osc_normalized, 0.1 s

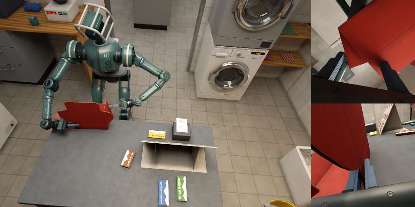R 571 -84 58, -14 99 -5, 99 14 1, 8. L 405 115 76, 29 -96 0, 63 19 75, 76. Base. Camera 1287 453 1194, -64 0 -76, -6 100 4

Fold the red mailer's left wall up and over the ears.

[0.000, 0.000, 0.000, 0.000, 0.000, 0.000, 0.92, 0.027, -0.030, 0.012, 0.176, 0.029, -0.072, -0.13, 0.000, 0.000, 0.000]
